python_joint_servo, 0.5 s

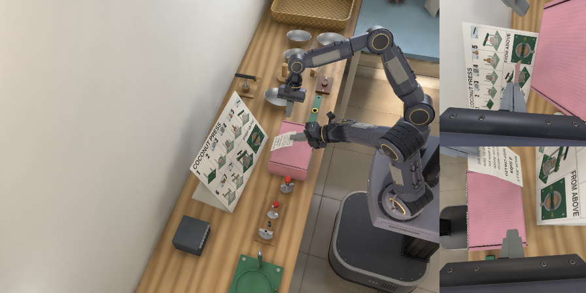R joints 0 40 15 73 -5 67 -77, 561 -85 170, 0 43 -90, 100 0 0, 0. L joints -37 24 -3 124 -115 43 35, 506 58 204, 87 1 -49, -49 0 -87, 0. Torso joints 464. Base. Camera 355 976 1464, 27 -51 -81, -94 -34 -10
right.servo_j([0.003, 0.706, 0.258, 1.269, -0.085, 1.166, -1.348])
right.gripper.move(0.000)
left.servo_j([-0.637, 0.420, -0.047, 2.168, -1.999, 0.756, 0.615])
left.gripper.move(0.000)
torso.move(0.464)
base.move(0.000, 0.000, 0.000)

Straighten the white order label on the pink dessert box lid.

right.servo_j([0.003, 0.706, 0.258, 1.269, -0.084, 1.166, -1.349])
left.servo_j([-0.737, 0.622, 0.023, 2.160, -2.022, 0.957, 0.817])
